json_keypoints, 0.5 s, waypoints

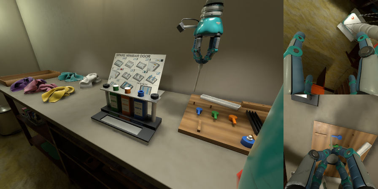R 280 -522 1068, 0 -1 -100, -30 -96 1, 9, tips 0 -8 123, 12 0 122, 0 14 124, -9 0 123. L 346 301 1221, 0 0 -100, 0 -100 0, 126, tips 0 73 123, 73 0 123, 0 -73 123, -73 0 123. Base. Head -46 23. Camera 141 -66 1112, 64 -66 -39, -72 -70 0
{"right": {"points": [279.5, -521.2, 1188.2, 283.8, -508.3, 1068.1, 275.4, -535.5, 1068.3], "thumb": [0.0, -8.0, 123.5], "index": [11.8, 0.0, 122.4], "middle": [0.0, 13.9, 124.1], "ring": [-9.5, 0.0, 123.3]}, "left": {"points": [346.6, 300.6, 1340.8, 346.2, 227.5, 1220.8, 346.4, 373.6, 1220.7], "thumb": [0.0, 72.7, 123.1], "index": [72.8, 0.0, 123.1], "middle": [0.0, -72.8, 123.1], "ring": [-72.8, 0.0, 123.1]}, "base": [0.0, 0.0, 0.000], "head": [-0.797, 0.404]}

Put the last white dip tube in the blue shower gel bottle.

{"right": {"points": [410.4, -367.2, 1211.3, 413.5, -357.4, 1091.4, 408.4, -376.7, 1091.3], "thumb": [0.0, 2.0, 117.7], "index": [-1.2, 2.0, 115.4], "middle": [0.0, -3.6, 115.2], "ring": [4.5, 2.0, 115.3]}, "left": {"points": [346.9, 300.7, 1340.8, 346.5, 227.6, 1220.8, 346.6, 373.7, 1220.7]}, "head": [-0.794, 0.403]}
